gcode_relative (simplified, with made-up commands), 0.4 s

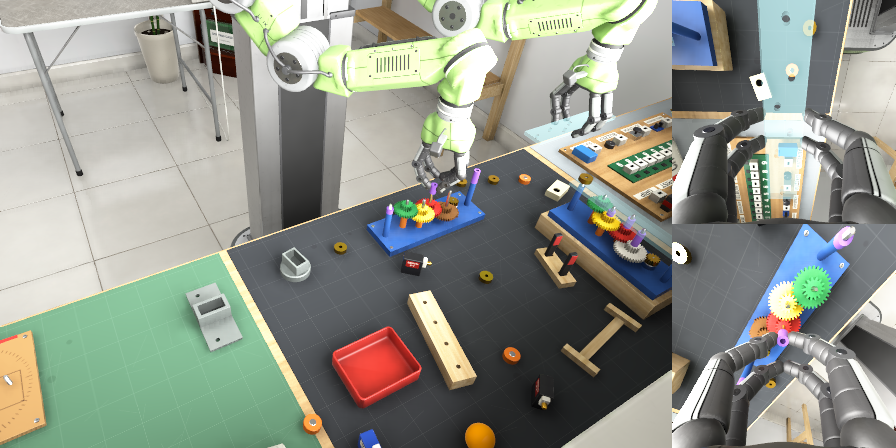R 408 54 100, -2 3 -100, -82 -57 0, 7, tips 19 -12 146, 18 11 146, -18 5 144, -18 -7 144. L 427 396 148, 0 -1 -100, -100 1 0, 38, tips 19 26 146, 18 -27 146, -18 -27 146, -18 26 145. Base. Camera 952 -526 688, -61 39 -69, 50 87 6

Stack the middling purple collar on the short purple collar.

T1 G91 G1 X2.5 Y-24.1 Z32.1 A0.2 B0.2 C-4.8 S0.0
T1 M100 (middle) 0.0 -1.1 -0.2
T1 M100 (ring) 0.0 1.1 -0.1
T2 G91 G1 X0.0 Y0.0 Z0.0 A0.0 B0.0 C0.0 S22.7
